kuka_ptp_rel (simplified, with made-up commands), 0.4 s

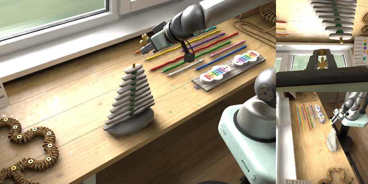R joints 66 -13 36 140 -45 17 68, 370 -241 1068, 38 -57 -73, 83 56 -1, 20. Torso joints 503. Base. Camera 662 573 1617, -24 -72 -65, -96 26 7

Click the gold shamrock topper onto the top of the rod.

PTP_REL {A1 21.44, A2 -0.62, A3 33.54, A4 -0.61, A5 -28.93, A6 9.99, A7 44.92}
GRIP(10.4)
